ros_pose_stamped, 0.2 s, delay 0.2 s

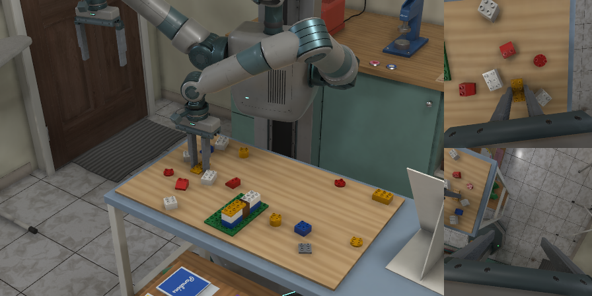R 420 -432 270, 0 0 -100, 0 -100 0, 128. L 524 -61 22, 0 0 -100, -15 -99 0, 31. Base. Camera 1887 647 1009, -78 -36 -52, -41 91 -3
right_pose: {position: {x: 0.4204, y: -0.4322, z: 0.2700}, orientation: {x: -1.000, y: 0.000, z: 0.001, w: 0.001}}
right_gripper: {position: 0.1280}
left_pose: {position: {x: 0.5243, y: -0.0612, z: 0.0220}, orientation: {x: -0.997, y: 0.076, z: 0.001, w: 0.002}}
left_gripper: {position: 0.0313}
base: {forward: 0.0000, left: 0.0000, turn_left: 0.000}

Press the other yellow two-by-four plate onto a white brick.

right_pose: {position: {x: 0.4205, y: -0.4322, z: 0.2699}, orientation: {x: -1.000, y: 0.000, z: 0.002, w: 0.001}}
left_pose: {position: {x: 0.5402, y: -0.0368, z: 0.0647}, orientation: {x: -0.997, y: 0.083, z: 0.000, w: -0.001}}
left_gripper: {position: 0.0213}
base: {forward: 0.0000, left: 0.0001, turn_left: 0.000}
